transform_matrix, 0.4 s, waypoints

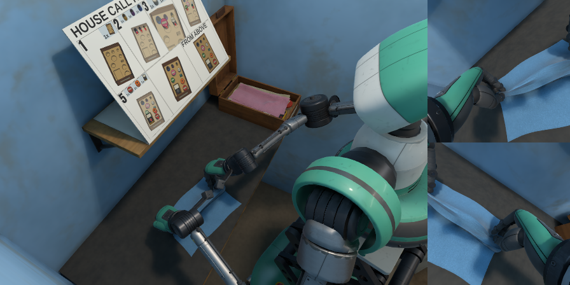R 427 190 38, -3 7 -100, 99 12 -2, 0, tips 15 40 123, 25 51 126, 6 56 123, -10 43 56, -22 42 51. L 413 385 41, 0 -6 -100, -99 -11 1, 0, tips 15 -39 124, 24 -52 126, 6 -55 124, -10 -43 56, -22 -42 51. Base. Camera 28 568 912, 47 -45 -76, -72 -70 -3
right matrix: -0.114 0.993 -0.032 0.427 0.991 0.116 0.071 0.190 0.074 -0.023 -0.997 0.038; gripper: 0.000; thumb: 0.015 0.040 0.123; index: 0.025 0.051 0.126; middle: 0.006 0.056 0.123; ring: -0.010 0.043 0.056; little: -0.022 0.042 0.051
left matrix: 0.114 -0.993 -0.004 0.413 -0.991 -0.114 -0.065 0.385 0.064 0.011 -0.998 0.041; gripper: 0.000; thumb: 0.015 -0.039 0.124; index: 0.024 -0.052 0.126; middle: 0.006 -0.055 0.124; ring: -0.010 -0.043 0.056; little: -0.022 -0.042 0.051
base: 0.000 0.000 0.000

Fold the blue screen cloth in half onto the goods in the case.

right matrix: -0.049 0.998 -0.043 0.397 0.996 0.052 0.073 0.189 0.075 -0.039 -0.996 0.040; thumb: 0.017 0.052 0.118; index: 0.022 0.041 0.122; middle: 0.006 0.053 0.122; ring: -0.010 0.042 0.056
left matrix: 0.053 -0.998 -0.026 0.397 -0.996 -0.051 -0.072 0.385 0.070 0.030 -0.997 0.043; thumb: 0.017 -0.054 0.118; index: 0.022 -0.041 0.122; middle: 0.005 -0.051 0.122; ring: -0.011 -0.043 0.056
